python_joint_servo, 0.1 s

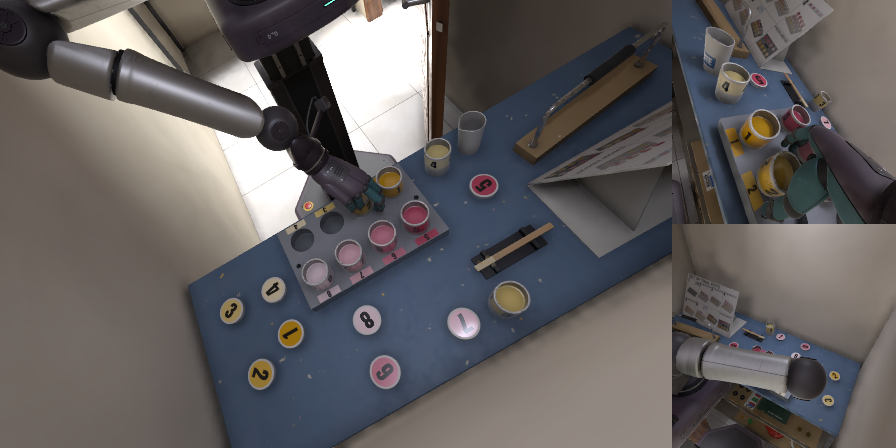R joints 73 86 39 124 10 -20 -112, 368 -30 70, 0 0 -100, 81 58 0, 81, tips 15 -2 125, 24 95 126, 6 95 125, -10 40 66, -22 39 59. Torso joints 875. Base. Camera 733 -88 697, -47 -2 -88, 43 87 -25
arm.servo_j([1.283, 1.508, 0.688, 2.168, 0.173, -0.354, -1.948])
arm.gripper.move(0.081)
arm.move_thumb(0.015, -0.002, 0.125)
arm.move_index(0.024, 0.095, 0.126)
arm.move_middle(0.006, 0.095, 0.125)
arm.move_ring(-0.010, 0.040, 0.066)
arm.move_little(-0.022, 0.039, 0.059)
torso.move(0.875)
base.move(0.000, 0.000, 0.000)

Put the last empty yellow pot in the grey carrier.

arm.servo_j([1.282, 1.498, 0.691, 2.175, 0.178, -0.353, -1.946])
arm.gripper.move(0.083)
arm.move_thumb(0.015, -0.003, 0.125)
arm.move_index(0.024, 0.096, 0.126)
arm.move_middle(0.006, 0.097, 0.125)
